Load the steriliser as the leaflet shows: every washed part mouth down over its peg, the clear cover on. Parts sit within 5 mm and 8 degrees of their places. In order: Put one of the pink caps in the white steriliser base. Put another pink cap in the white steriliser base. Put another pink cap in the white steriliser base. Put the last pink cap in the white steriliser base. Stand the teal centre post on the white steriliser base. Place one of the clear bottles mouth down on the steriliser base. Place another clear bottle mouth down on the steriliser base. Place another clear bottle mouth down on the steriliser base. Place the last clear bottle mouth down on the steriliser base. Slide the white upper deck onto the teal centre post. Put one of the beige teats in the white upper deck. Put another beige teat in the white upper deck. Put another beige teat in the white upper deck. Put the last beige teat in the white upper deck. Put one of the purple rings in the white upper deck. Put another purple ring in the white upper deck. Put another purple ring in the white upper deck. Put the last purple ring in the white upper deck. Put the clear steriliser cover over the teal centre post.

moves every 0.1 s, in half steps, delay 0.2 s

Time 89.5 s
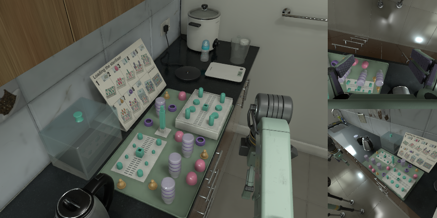C540 R556652355500600500475500403120e544628274

hold
R500494500
R500480500e500482500
R500468500e500466500
R500464500e499460498
R500472500e499470498
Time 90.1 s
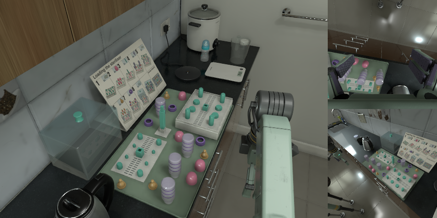C540 R556648355500600500475500403120e544624274

hold
hold
hold
hold
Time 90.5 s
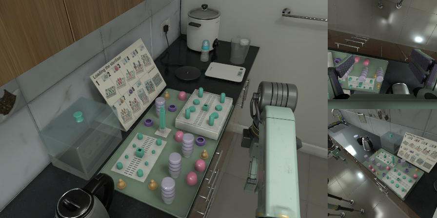C540 R556644355500600500475500403120e544620274

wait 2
B501498500
B502495500
B503490500
B504486500
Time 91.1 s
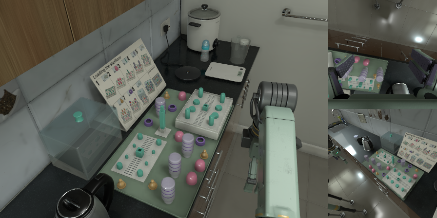C540 R556644356500600500475500403120e544620275

B505482500
B507479500
B508476500
B509473500
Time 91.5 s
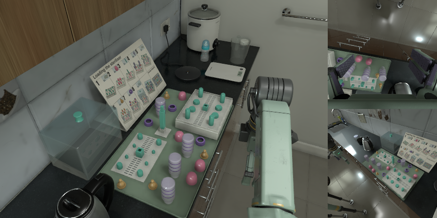C540 R556644362500600500475500403120e543620282

B510469500
B511466500
B512464500
B512462500
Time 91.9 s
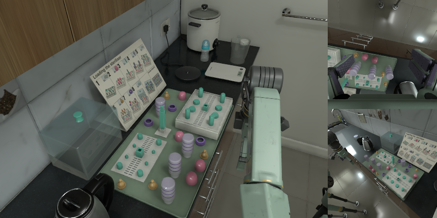C540 R555644377500600500475500403120e542620296

B513460500
B513459500
B514457500
B514456500
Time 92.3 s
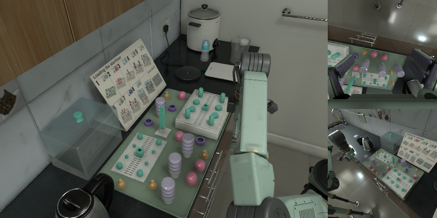C540 R554644393500600500475500403120e541620314

B514456500
B514456500
B514456500
B514456500
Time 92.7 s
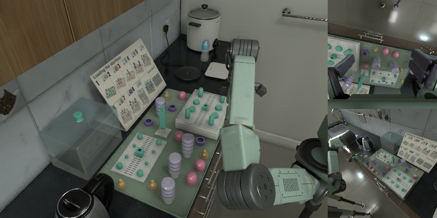C540 R553644413500600500475500403120e540620334

B514457500
B514458500
B513460499
B512462500
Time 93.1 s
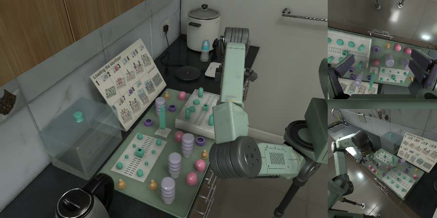C540 R551644435500600500475500403120e539620354

B512464500
B511466500
B510469500
B509473500
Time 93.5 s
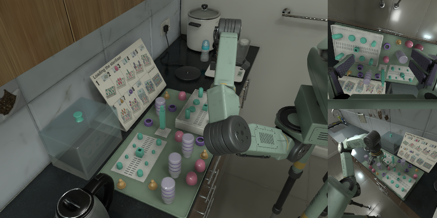C540 R550644450500600500475500403120e538620371

B508476500
B506480500
B505483500
B504486500
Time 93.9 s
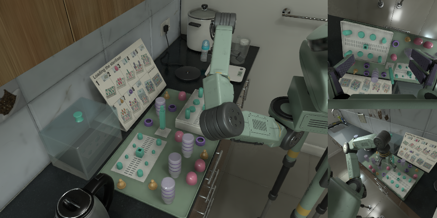C540 R549644462500600500475500403120e537620382

B503490500
B502494500
hold
hold
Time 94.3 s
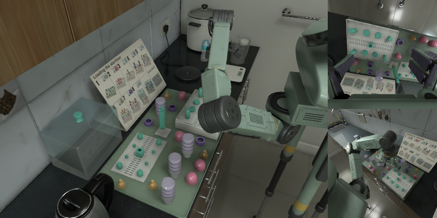C540 R549644468500600500475500403120e537620387

hold
hold
R487516493500496500460
R474534485500490500460
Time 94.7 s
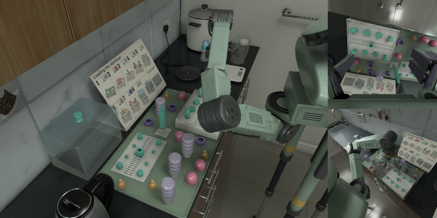C540 R549644468500600500475500403120e537620387

R459552474500482500460
R449566468500476500460
R444572464500472500460
R442574463500468500462e515538449
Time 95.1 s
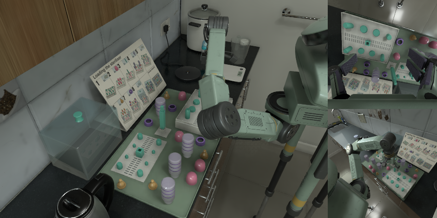C540 R541655463500600500487500401099e536628379

R442576463500464500500
R440576464501464502500
R439578463499464503500
R442574463498466501500
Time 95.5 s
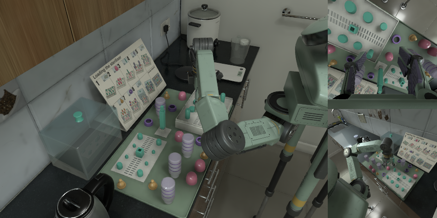C540 R530670456501600500510500400067e539637369

R443572465500470500500
R446566468501476502500
R459552474499482503500
R473534483499490503500
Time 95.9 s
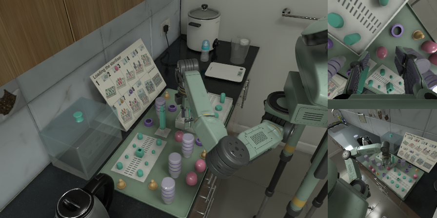C540 R517686449501600500533500406061e542645363

R485516492
R495504498500498500500
R500500500
hold
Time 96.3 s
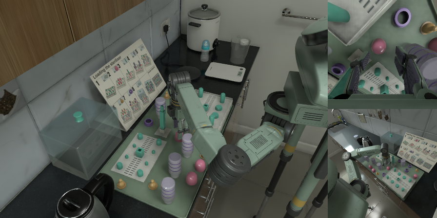C540 R512692445500600500539500408061e542647362

R500498500
R501482502
R502468504
R504468512501496502500
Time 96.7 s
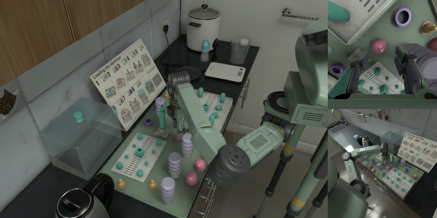C540 R512691446501600500539500408061e542647362

R507480517500490500500
R504508516500488500500
R503538510500486500500
R502558504500488500500
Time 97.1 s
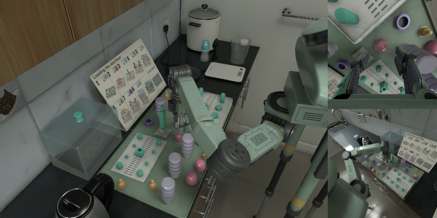C540 R513687448500600500545500411061e541644364

R500562500500490500500
R500552500
R500536500
R500518500
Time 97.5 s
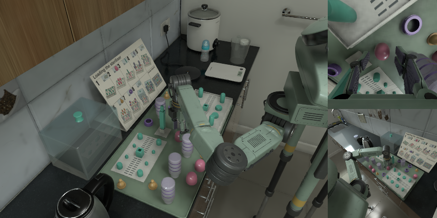C540 R513699449500600500551500414061e540648363

hold
hold
R500498500500500500473
hold
R500500500
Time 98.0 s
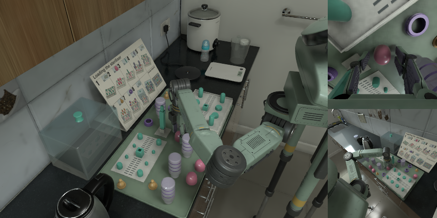C540 R513702449500600500551500414059e540650363

hold
hold
hold
hold
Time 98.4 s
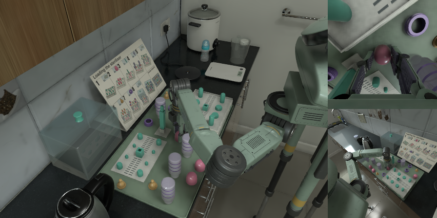C540 R513702449500600500551500414040e540650363

hold
R500496500
R500478500
R503454501
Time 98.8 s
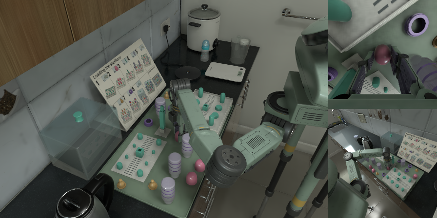C540 R513701449500600500551500414039e540649363

R511428508
R520414516
R538414527e500444525
R554424541e498442530
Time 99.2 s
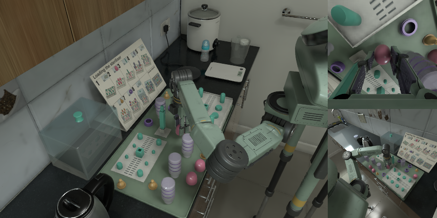C540 R515687451500600500551500414039e541642365

R569444552
R580464559
R584486564
R587504564e469484553
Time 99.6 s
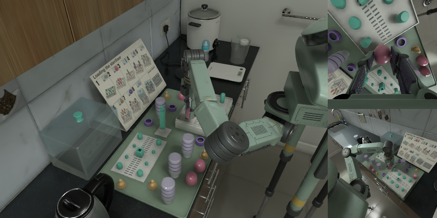C540 R530674461499600500551500414039e539630373

R588518566e458500566
R585526565e450512577
R582528563e453510582
R576530557e456514583
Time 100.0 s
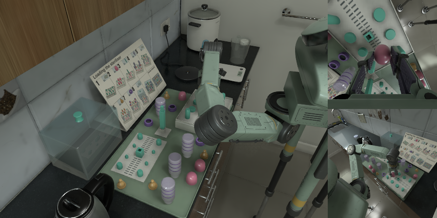C540 R548677475499600499551500414039e532628387

R559528543e462524573
R538522529e476518549
R519512515e490508524
hold
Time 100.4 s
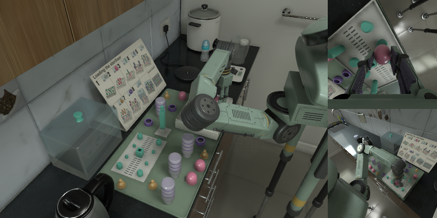C540 R561682484500600499551500414039e524631402

hold
hold
R497514499
R497526499
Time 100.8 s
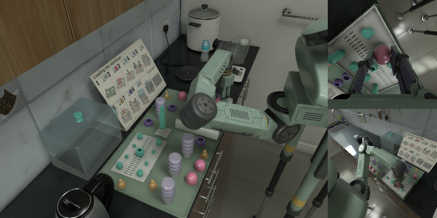C540 R562683485500600500551500414039e524632403

R497530499
R500526500
R500516500
hold
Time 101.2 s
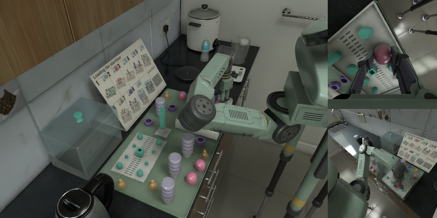C540 R561689485500600500551500414039e523634403

hold
R500500500500500500523
hold
hold
hold
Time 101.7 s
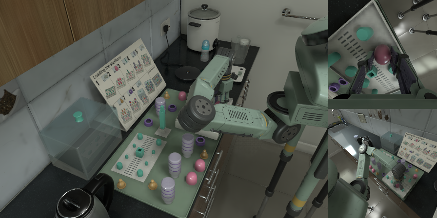C540 R561689485500600500551500414041e523634403

hold
hold
R500496500
R500480500
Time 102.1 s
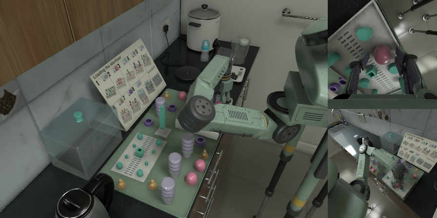C540 R561689485500600500551500414062e523634403

R500460500
R496436505
R490422510500502500500
R477430521500506500500
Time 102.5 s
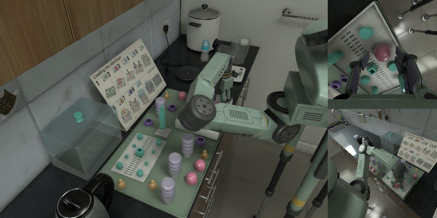C540 R561683485500600500551500414062e524631403

R466452534500508500500
R451480549500508500500
R439502560500510500500
R430514567500512500500
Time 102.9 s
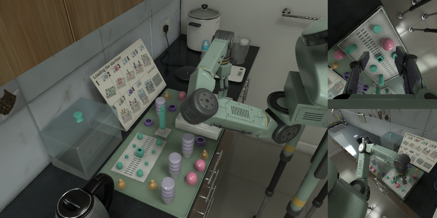C540 R556670490500600500547500412062e524629409

R428520568501514502500
R430524567501514502500
R428528568501514502500
R430534567502514504500
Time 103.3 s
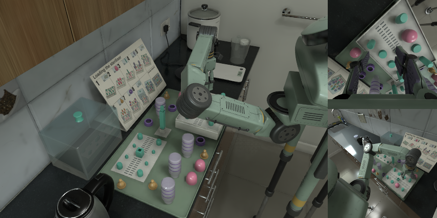C540 R541673505501600500539499408062e521633421

R434542563502512504500
R444552555501510502500
R455558543501508502500
R471554527
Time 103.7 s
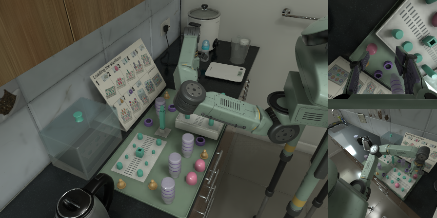C540 R526681519501600499530499405062e519639432

R487542514503502501500
R496524505
hold
R502502499501500502500
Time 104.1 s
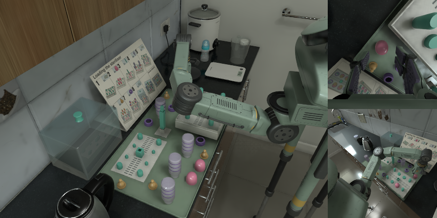C540 R521691524500600500527500404062e518644435

hold
R500500500
R498502501
R500512500
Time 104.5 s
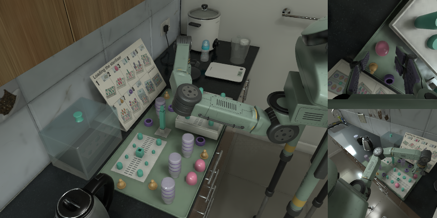C540 R521691524500600500527500404062e518644434

R500524500
R500534500
R500538500
R500534500
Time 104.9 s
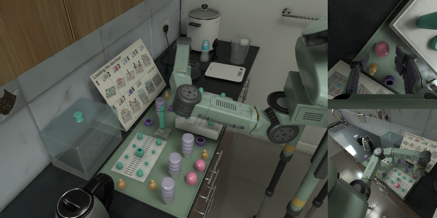C540 R521695524500600500527500404062e517646434

R500526500
R500512500
hold
hold
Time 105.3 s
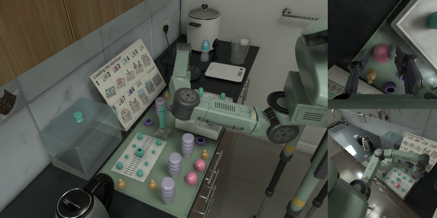C540 R521702524500600500527500404062e517649434

R500500500500500500473
hold
hold
hold
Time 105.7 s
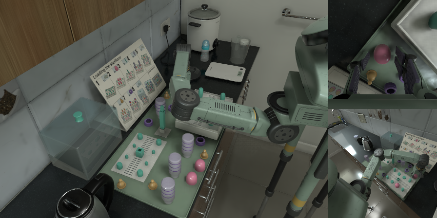C540 R521702524500600500527500404055e517648434

hold
hold
hold
hold
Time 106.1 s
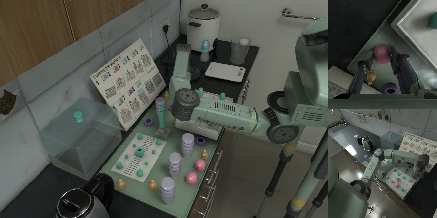C540 R521702524500600500527500404039e517648434

R500490500
R500474500
R503452496
R508432489500498500500
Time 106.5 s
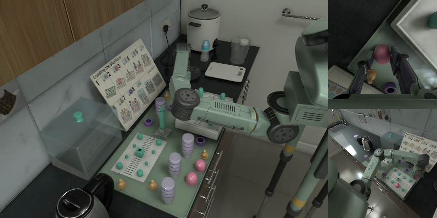C540 R521698524500600500527500404039e517647434

R514428475500494500500
R523434458500488500500
R533452443499482498500
R540472431499478498500
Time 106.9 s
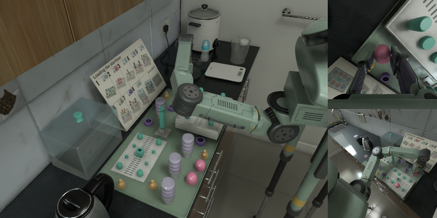C540 R524685518499600501532501405039e518640429

R543488424499476498500
R543500427499478498500
R535506438497482499500
R526510456497490499500
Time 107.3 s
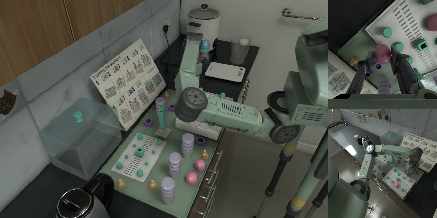C540 R533681503499600501547501412039e520636415

R514510476499496498500
R506506490
hold
hold
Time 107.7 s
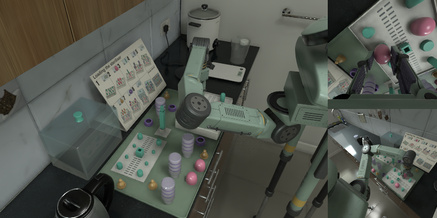C540 R536682497500600500551500414039e521636409

hold
R498514501
R498528501
R500532500
R500528500
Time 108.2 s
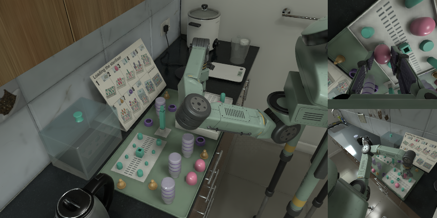C540 R536685497500600500551500414039e520638409

R500516500
hold
hold
R500500500500500500515
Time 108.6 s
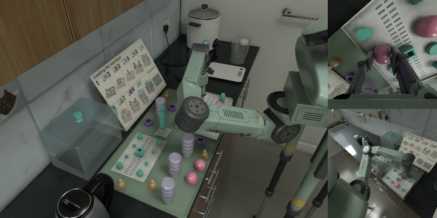C540 R536689497500600500551500414039e520639408

hold
hold
hold
hold
